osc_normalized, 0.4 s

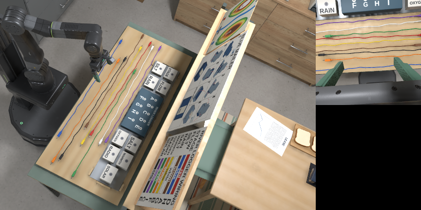R 465 66 244, 24 1 -97, 1 -100 -1, 110. Base. Camera 859 -644 1667, -4 43 -90, 90 41 16

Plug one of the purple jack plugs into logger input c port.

[0.102, -0.092, 0.005, 0.000, 0.000, 0.000, -1.00, 0.000, 0.000, 0.000]
